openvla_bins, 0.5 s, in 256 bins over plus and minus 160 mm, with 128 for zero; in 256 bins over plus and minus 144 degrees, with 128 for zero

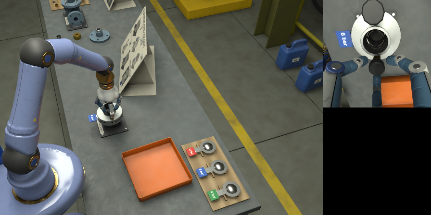R -220 14 1468, 0 69 72, 97 17 -16, 41, tips 0 -28 147, 25 14 146, -24 14 147. Base. Camera 1222, 0 -68 -73

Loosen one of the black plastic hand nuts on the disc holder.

128 129 128 128 165 167 73 128 128 128 128 128 128 128 128 128 128 128 128
